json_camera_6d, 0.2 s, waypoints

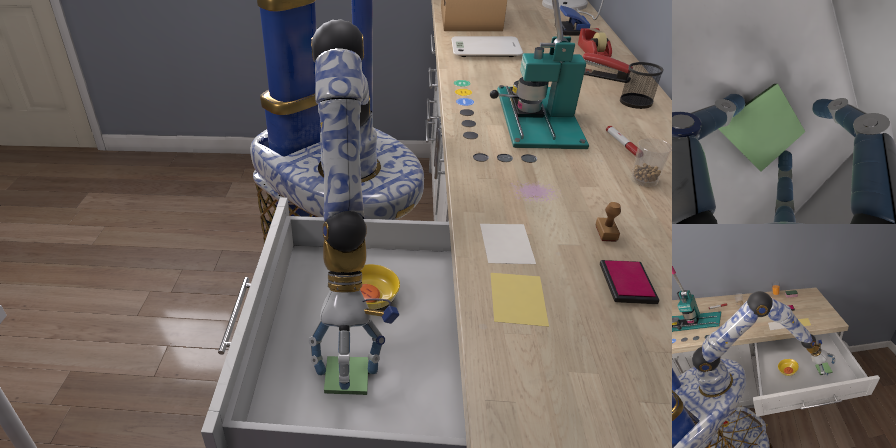R 17 260 1008, 1 99 10, -89 5 -45, 81, tips 0 -54 146, 36 21 147, -42 26 147. Camera 837, -4 -80 -59
{"arm": {"position": [0.017, 0.260, 1.008], "rotation": [0.453, 0.085, -0.888, -0.892, 0.054, -0.450], "gripper": 0.081, "thumb": [0.000, -0.054, 0.146], "index": [0.036, 0.021, 0.147], "middle": [-0.042, 0.026, 0.147]}}

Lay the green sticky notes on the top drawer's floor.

{"arm": {"position": [0.016, 0.259, 1.007], "rotation": [0.456, 0.086, -0.886, -0.890, 0.050, -0.453], "gripper": 0.086, "thumb": [0.000, -0.056, 0.146], "index": [0.039, 0.023, 0.147], "middle": [-0.044, 0.027, 0.147]}}
